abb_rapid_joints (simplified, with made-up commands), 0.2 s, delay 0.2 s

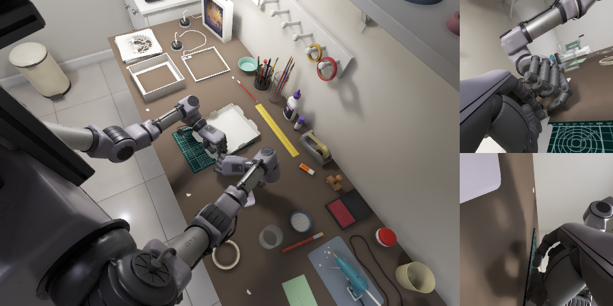R joints 27 -4 56 63 -104 -159, 470 -27 14, 25 75 -61, -86 46 21, 1, tips 15 35 108, 22 57 109, 5 44 70, -11 41 62, -27 38 56. L joints 26 -6 57 65 -86 -79, 479 -5 17, -21 -55 -81, -22 83 -51, 0, tips 21 -44 80, 21 -54 125, 5 -52 123, -11 -40 66, -27 -37 60. Torso joints 470. Base. Camera 131 -295 914, 39 26 -88, 64 -77 5
T_ROB_R: MoveAbsJ [26.7,-3.7,55.9,62.6,-103.7,-158.7], v10, fine, tool0;
T_ROB_R: g_MoveTo 1.1;
T_ROB_R: Set_thumb [15.4,34.5,108.2];
T_ROB_R: Set_index [21.8,57.4,109.5];
T_ROB_R: Set_middle [5.0,43.8,70.1];
T_ROB_R: Set_ring [-11.5,41.1,62.3];
T_ROB_R: Set_little [-27.2,38.0,56.1];
T_ROB_L: MoveAbsJ [25.6,-5.8,56.6,65.1,-86.3,-78.7], v10, fine, tool0;
T_ROB_L: g_MoveTo 0.0;
T_ROB_L: Set_thumb [20.9,-43.7,80.4];
T_ROB_L: Set_index [21.1,-54.4,125.1];
T_ROB_L: Set_middle [5.0,-51.8,123.2];
T_ROB_L: Set_ring [-11.3,-40.1,66.1];
T_ROB_L: Set_little [-27.0,-37.3,59.9];
Set_torso [469.8];
Set_base [0.0,0.0,0.0];

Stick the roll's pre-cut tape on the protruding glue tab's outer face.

T_ROB_R: MoveAbsJ [26.8,-4.0,55.8,62.3,-103.5,-158.7], v10, fine, tool0;
T_ROB_R: g_MoveTo 0.0;
T_ROB_R: Set_thumb [15.8,36.1,107.7];
T_ROB_R: Set_index [21.8,55.9,108.9];
T_ROB_R: Set_middle [5.0,43.8,70.9];
T_ROB_R: Set_ring [-11.4,41.1,62.2];
T_ROB_L: MoveAbsJ [25.8,-5.8,55.9,65.0,-86.0,-79.2], v20, fine, tool0;
T_ROB_L: Set_thumb [21.4,-44.5,80.5];
T_ROB_L: Set_index [21.5,-54.0,125.2];
T_ROB_L: Set_middle [5.0,-52.3,125.1];
T_ROB_L: Set_ring [-11.3,-40.2,66.3];
T_ROB_L: Set_little [-27.0,-37.7,60.1];
Set_base [-0.1,0.1,0.0];
